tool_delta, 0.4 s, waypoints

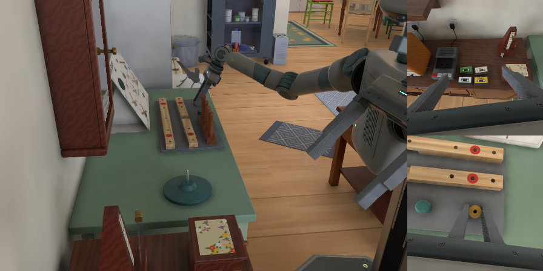R -24 714 1749, -47 88 -6, -12 0 99, 29. L 217 335 528, -66 73 -17, -28 -2 96, 128. Base. Camera 743, 1 46 89, 100 -1 0

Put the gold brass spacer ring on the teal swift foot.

R516491479501500499471 L500500500500500500500 B500500500
